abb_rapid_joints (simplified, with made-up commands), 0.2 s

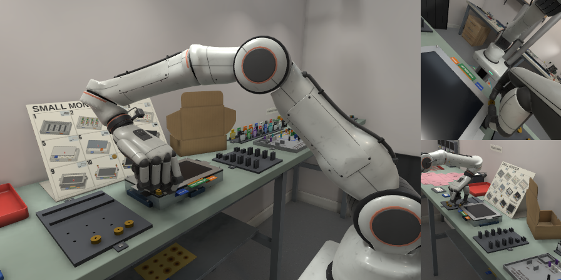R joints -23 35 69 -60 153 123, 519 190 40, -5 -1 -100, -96 -26 5, 2, tips 19 51 153, 26 84 156, 9 64 89, -14 61 80, -31 60 73. Torso joints 355. Base. Camera 11 531 339, 66 -70 -25, -73 -68 -2
MoveAbsJ [-22.7,35.4,69.4,-59.6,153.4,123.1], v10, fine, tool0;
g_MoveTo 2.0;
Set_thumb [18.8,50.6,153.4];
Set_index [25.9,83.5,156.2];
Set_middle [8.9,64.2,88.8];
Set_ring [-14.5,60.7,79.6];
Set_little [-31.1,59.7,72.6];
Set_torso [354.8];
Set_base [0.0,0.0,0.0];

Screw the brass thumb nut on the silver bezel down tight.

MoveAbsJ [-22.8,35.3,69.5,-59.3,153.3,123.4], v10, fine, tool0;
g_MoveTo 2.2;
Set_thumb [18.9,50.0,153.1];
Set_index [25.9,84.5,156.2];
Set_middle [9.0,63.3,89.5];
Set_ring [-14.4,60.3,79.7];
Set_little [-30.2,59.2,73.0];
Set_base [0.0,0.1,0.0];
